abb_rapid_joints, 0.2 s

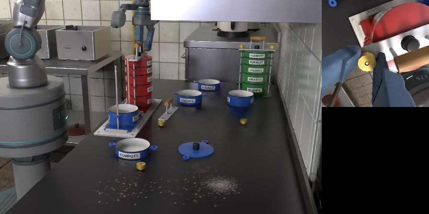R joints -15 16 108 -2 60 -122, 485 117 238, -5 -5 -100, -66 -75 7, 24. Torso joints 19. Base. Camera 770 -1426 505, -12 94 -32, 99 13 0
MoveAbsJ [-15.4,15.6,107.7,-2.2,59.9,-122.2], vmax, fine, tool0;
g_MoveTo 24.0;
Set_torso [18.6];
Set_base [0.0,0.0,0.0];

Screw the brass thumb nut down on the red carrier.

MoveAbsJ [-15.3,15.7,107.7,-0.4,60.4,-94.8], vmax, fine, tool0;
g_MoveTo 14.3;
Set_base [0.0,0.2,0.0];
